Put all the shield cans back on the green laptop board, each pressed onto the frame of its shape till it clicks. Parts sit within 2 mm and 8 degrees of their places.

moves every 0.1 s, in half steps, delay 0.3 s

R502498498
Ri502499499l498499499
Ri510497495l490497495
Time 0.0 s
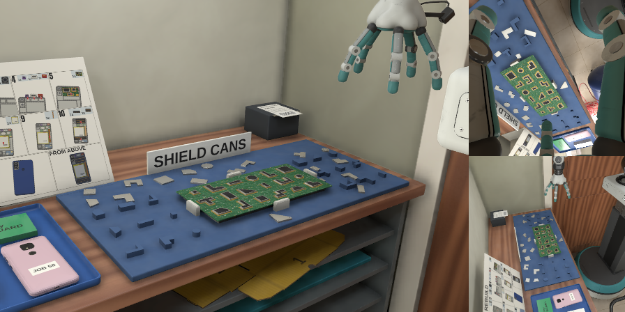C520 R580542496500600500428500431158t500410647i585472647m553573647r447573647l415472647e600409426

Ri519494489l481494489
Ri518494489l482494489
Ri516495489l484495489
Ri512496490l488496490
hold
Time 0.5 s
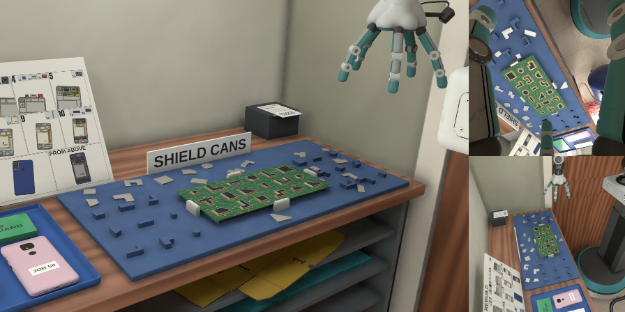C520 R580542496500600500428500431158t500410647i597468641m553573647r447573647l403468641e600409426

hold
R502500498500502500500
R502502502500512500500t500504500i501500500m498497500r502497500l499500500
R500508508500526500500t500507500m496494500r504494500
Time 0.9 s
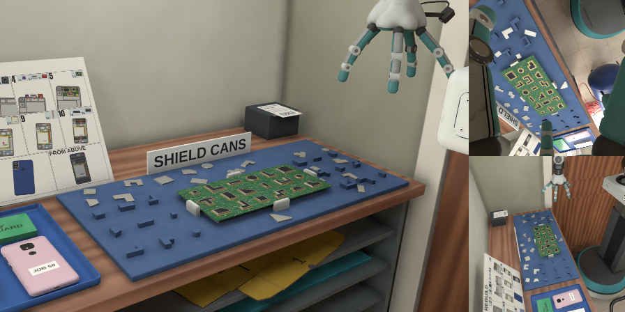C520 R580542496500600500428500431158t500410647i611464630m553573647r447573647l389464630e600409426

R501526515500544500500t500510500m494492500r506492500
R502548519500562500500t500511500m494491500r506491500
R503574525500574500500t500509500m494491500r506491500
R502594527502580500500t500507500m494491500r506491500
